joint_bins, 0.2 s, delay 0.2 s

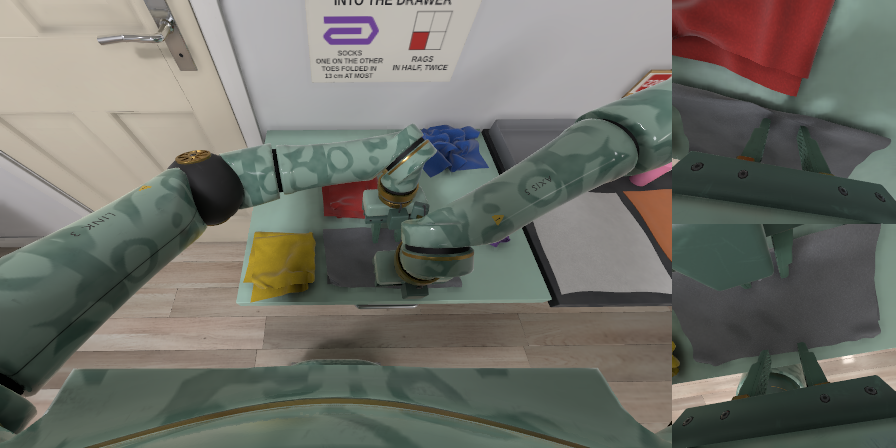R joints 104 27 -125 138 -144 81 -89, 316 -117 794, 10 0 -99, 5 -100 1, 38. L joints 77 -9 -88 69 -138 107 47, 421 -110 775, -18 -1 -98, 8 -100 0, 38. Torso joints 254. Base. Head 0 60. Camera 168 0 1271, 50 0 -87, 0 -100 0

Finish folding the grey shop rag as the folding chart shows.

128 128 128 128 128 128 128 88 129 127 128 122 130 127 124 89 128 128 128 128 128 128
